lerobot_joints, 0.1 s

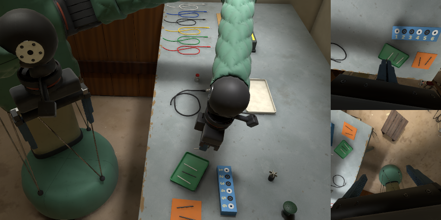R joints 111 34 -86 112 -68 98 -100, 640 -39 282, 0 0 -100, 0 -100 0, 110. L joints 119 48 -122 102 117 -83 86, 746 277 104, -19 -4 -98, 64 -76 -9, 2. Torso joints 494. Camera 1074 -87 713, -58 41 -70, 58 81 0
{"right_j1.pos": 110.7, "right_j2.pos": 34.4, "right_j3.pos": -85.6, "right_j4.pos": 111.8, "right_j5.pos": -68.4, "right_j6.pos": 98.2, "right_j7.pos": -100.4, "right_grip.pos": 100, "left_j1.pos": 119.5, "left_j2.pos": 47.6, "left_j3.pos": -122.1, "left_j4.pos": 102.4, "left_j5.pos": 116.8, "left_j6.pos": -82.6, "left_j7.pos": 86.1, "left_grip.pos": 2, "t1.pos": 493.6}

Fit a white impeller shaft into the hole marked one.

{"right_j1.pos": 110.7, "right_j2.pos": 34.4, "right_j3.pos": -85.6, "right_j4.pos": 111.8, "right_j5.pos": -68.4, "right_j6.pos": 98.2, "right_j7.pos": -100.4, "right_grip.pos": 100, "left_j1.pos": 123.4, "left_j2.pos": 46.0, "left_j3.pos": -124.3, "left_j4.pos": 104.0, "left_j5.pos": 111.1, "left_j6.pos": -82.6, "left_j7.pos": 91.8, "left_grip.pos": 3, "t1.pos": 493.7}
